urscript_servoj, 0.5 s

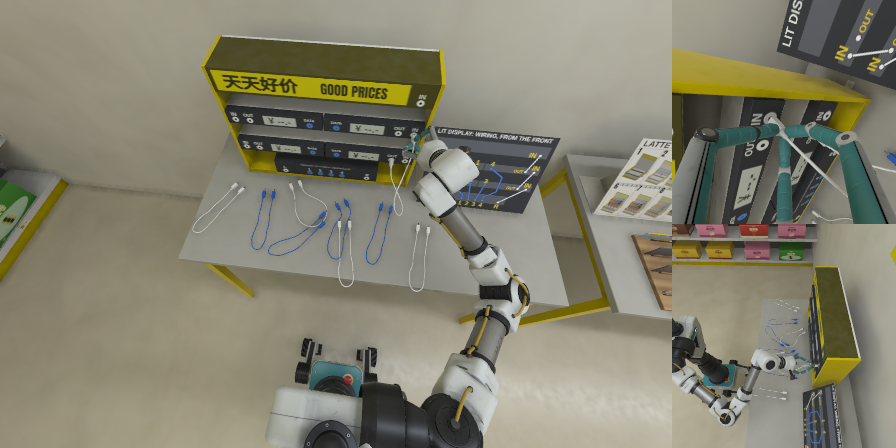R joints 74 36 -45 109 41 -84 -121, 800 -157 300, 80 18 -57, -60 22 -77, 5, tips 0 -13 198, 6 4 200, -5 4 200. Torso joints 255. Base. Camera 147 2 960, 45 7 -89, 14 -99 0
servoj([1.2907, 0.6207, -0.7770, 1.8987, 0.7125, -1.4611, -2.1101])
rq_move(247)
set_thumb([0.000, -0.013, 0.198])
set_index([0.006, 0.004, 0.200])
set_middle([-0.005, 0.004, 0.200])
set_torso([0.255])
set_base([0.000, 0.000, 0.0000])

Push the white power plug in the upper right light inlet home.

servoj([1.3707, 0.5822, -0.8805, 1.8289, 0.6575, -1.5151, -2.2011])
rq_move(242)
set_thumb([0.000, -0.002, 0.194])
set_index([-0.013, -0.008, 0.191])
set_middle([0.014, -0.008, 0.191])
